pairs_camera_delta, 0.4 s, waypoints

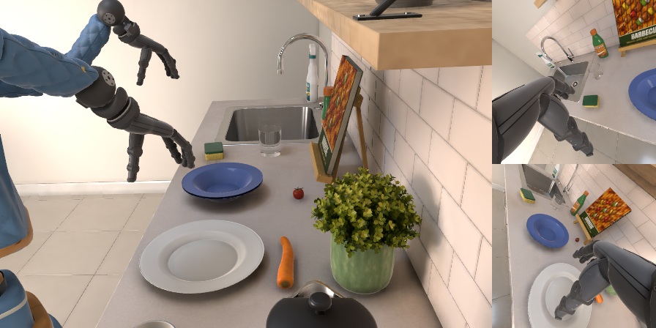R -185 7 896, 6 92 39, 77 -29 57, 96, tips 17 -12 122, 29 106 124, 6 106 125, -18 106 121. L -264 -258 1281, 5 92 39, -75 30 -59, 96, tips 17 13 122, 29 -106 123, 6 -107 125, -18 -107 121. Camera 558, -6 -92 -39

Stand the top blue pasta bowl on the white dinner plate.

R: position x=+14 y=+53 z=-20 rotation rx=+1.8 ry=+14.4 rz=+4.3 grip=-28 thumb thumb_x=+0 thumb_y=+19 thumb_z=+2 index index_x=-2 index_y=-19 index_z=+1 middle middle_x=+0 middle_y=-19 middle_z=+0 ring ring_x=+2 ring_y=-19 ring_z=+0 | L: position x=-1 y=+0 z=-1 rotation rx=+0.0 ry=+0.0 rz=-0.1
